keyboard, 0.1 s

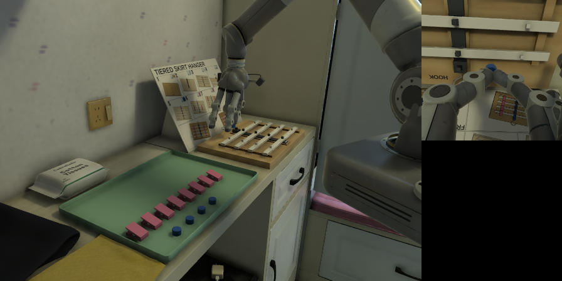R 86 321 1107, 0 100 -1, -51 -1 -86, 0, tips 0 -9 176, 30 95 176, 0 10 179, -30 95 176. Base. Camera 418, 1 34 94, 100 -2 0

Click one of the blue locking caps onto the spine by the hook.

> d4 f1 w14
